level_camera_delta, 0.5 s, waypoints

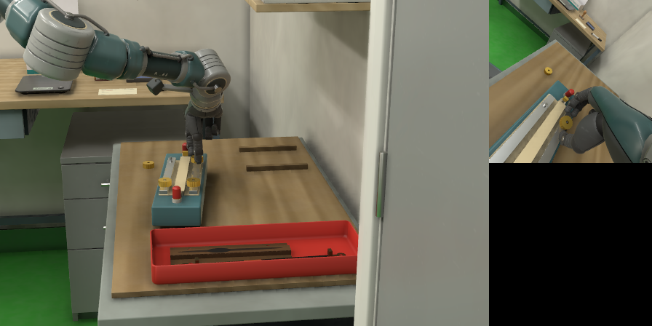R -99 537 1634, 1 100 0, -16 0 99, 34, tips 15 22 124, 24 71 125, 6 71 125, -10 40 66, -22 40 59. Base. Camera 623, 0 32 95, 100 0 0

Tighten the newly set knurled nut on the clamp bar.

R501502502501375501493t500504500i500495500m500496500r500500500l500500499 B500500500
